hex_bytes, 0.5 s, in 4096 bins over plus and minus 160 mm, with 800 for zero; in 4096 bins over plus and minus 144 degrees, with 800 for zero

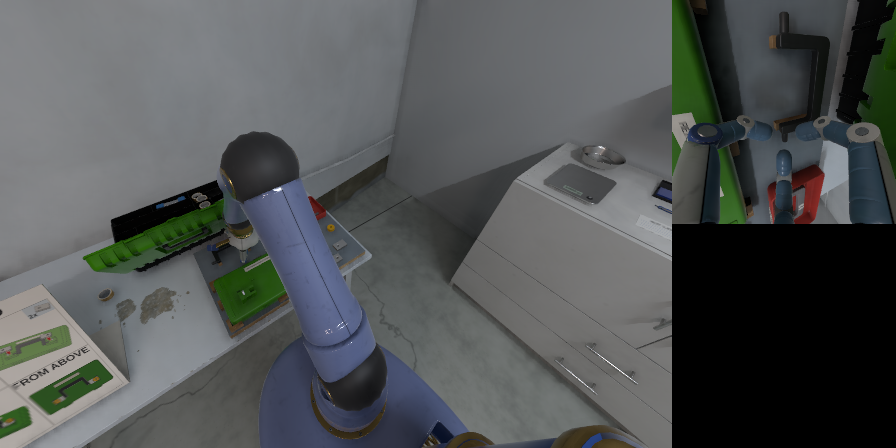R -298 665 524, -25 91 34, -6 -37 93, 29, tips 0 -23 133, 20 11 133, -20 11 132. Base. Camera 725, 0 73 68, 100 0 0

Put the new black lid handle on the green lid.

82D8438AC8028027FACAE800800800800800800800800800800800800
